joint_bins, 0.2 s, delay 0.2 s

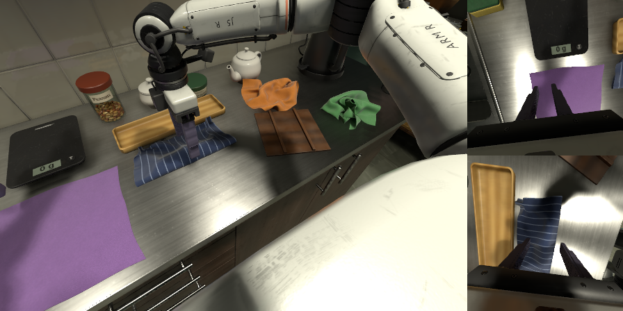R joints 103 28 -106 86 -78 81 -34, 511 -137 961, -1 -1 -100, -100 2 1, 78. L joints 103 39 -101 78 101 -89 -142, 547 250 1002, 0 0 -100, -1 -100 0, 34. Torso joints 383. Base. Head -32 50. Camera 135 -41 1348, 54 -34 -77, -53 -85 0

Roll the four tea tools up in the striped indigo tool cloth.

124 128 126 128 125 124 129 155 128 129 128 128 128 128 128 67 128 128 128 128 128 128
